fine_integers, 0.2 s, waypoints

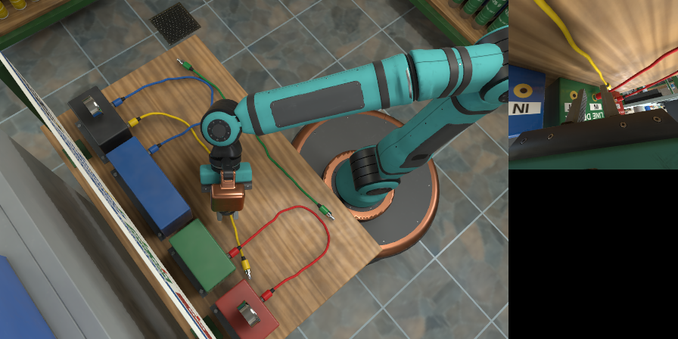R 531 -207 58, 48 51 -71, -74 67 -1, 26. Camera 694 -75 990, -29 -16 -94, -67 74 8
53119,-20689,5767,-9721,21917,3878,2626

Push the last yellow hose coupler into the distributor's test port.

53529,-17912,4438,-10854,21485,4483,2626
